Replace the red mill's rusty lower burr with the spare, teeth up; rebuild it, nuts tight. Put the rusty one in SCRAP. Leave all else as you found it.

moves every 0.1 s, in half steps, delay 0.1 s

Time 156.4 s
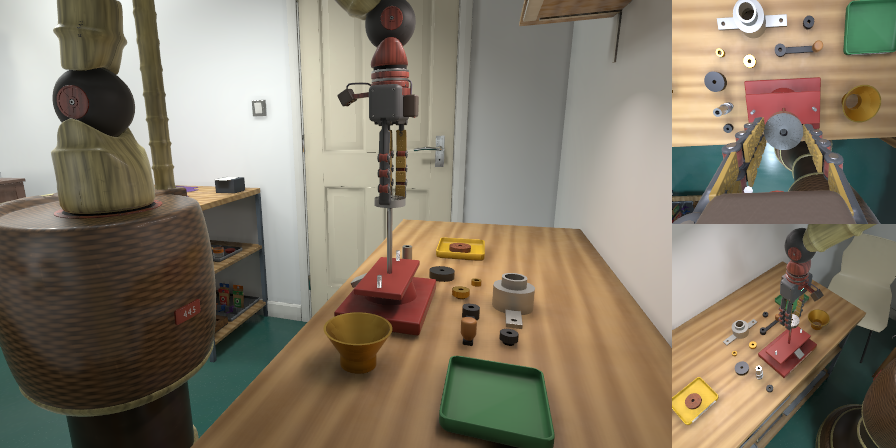C513 R523533437500600500466500406054e441396441

R498588500
R498596500
R496592500
R496576498
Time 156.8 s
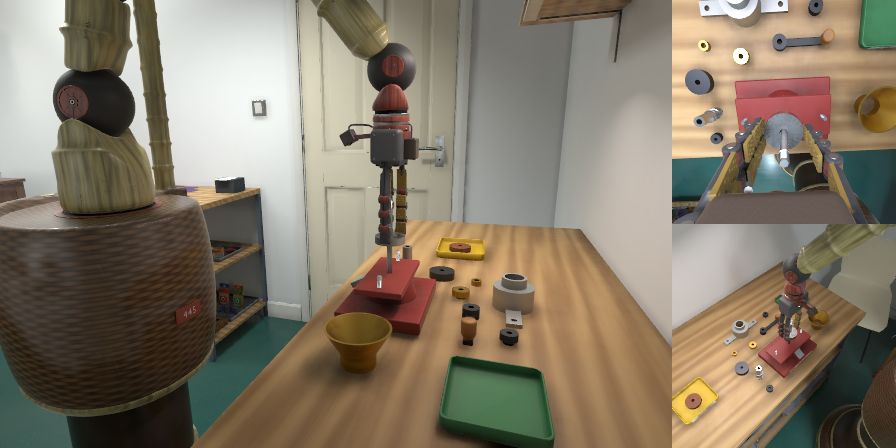C513 R524550437500600500466500406054e452404440

R496556498
R498534500
R496522500500500498515
R496510500
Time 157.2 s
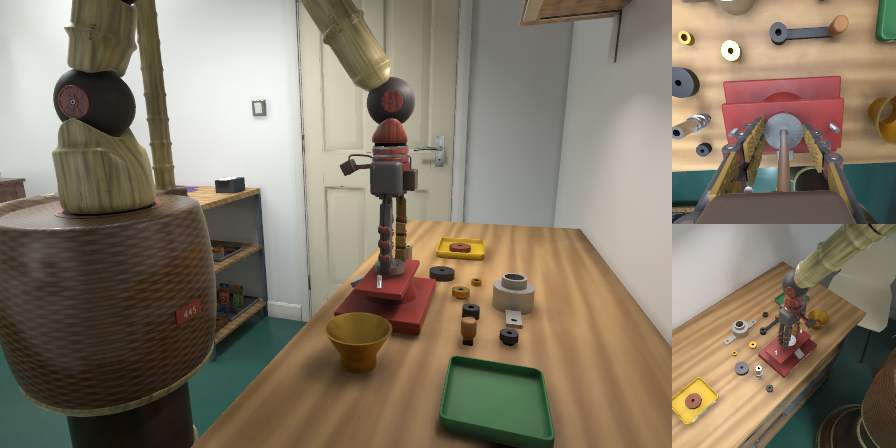C513 R524560437501600500466500406054e457409440

hold
hold
hold
hold
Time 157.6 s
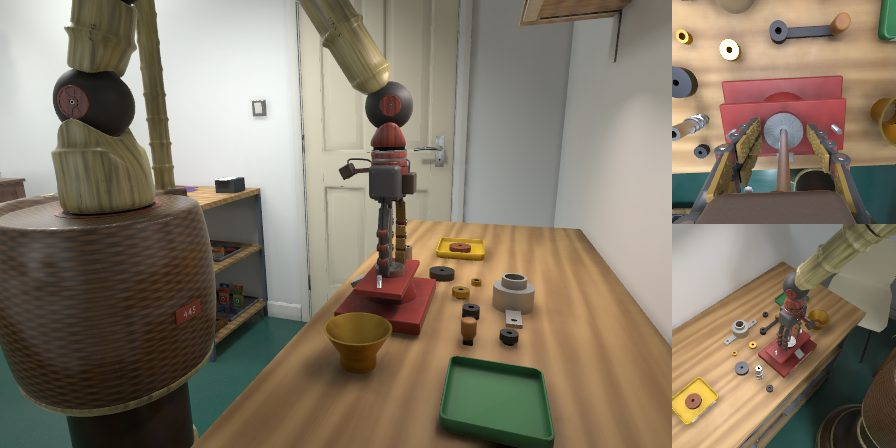C513 R524561437501600500466500406069e457409440

hold
hold
R498468498
R498436498
R498398498
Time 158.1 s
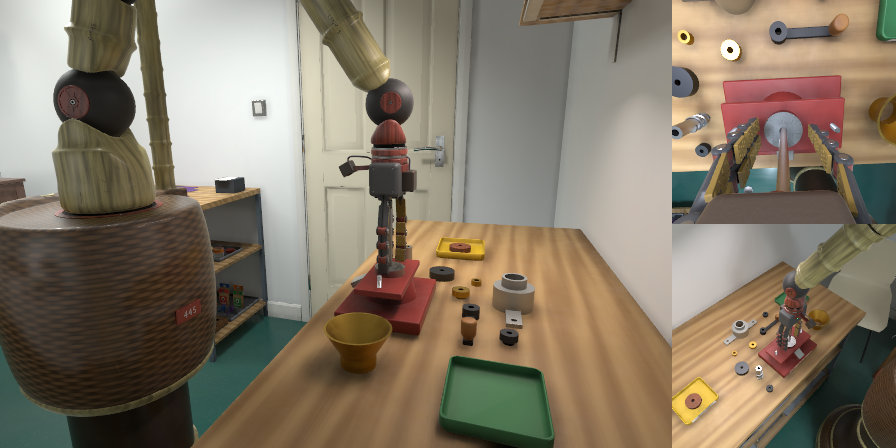C513 R524555436501600500466500406069e454406440

R496380500
R498372500
R498382500
R498406498
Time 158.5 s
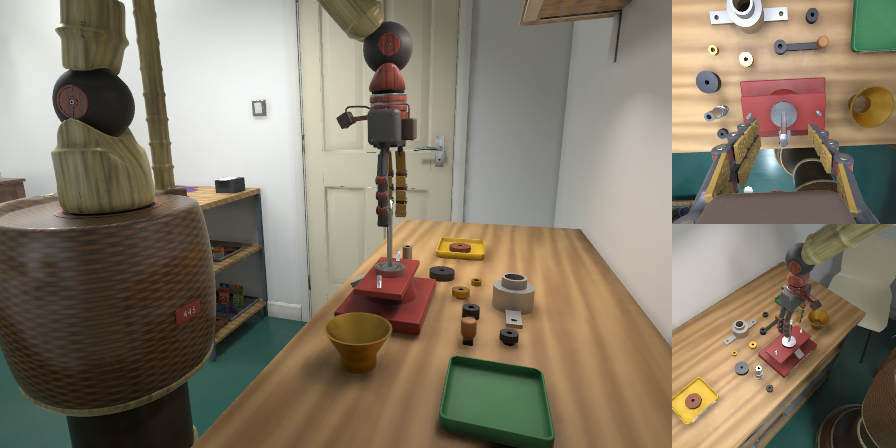C513 R523529437502600500466500406069e441395441

R500432500500500502470
R514460506
R536478519
R565500533
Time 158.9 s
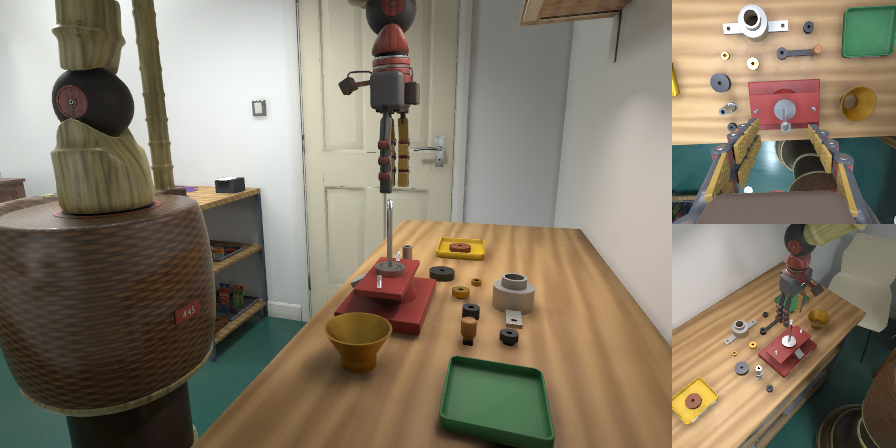C513 R527522438501600500466500406069e439393441

R591518548
R605534554
R609546556
R603560554
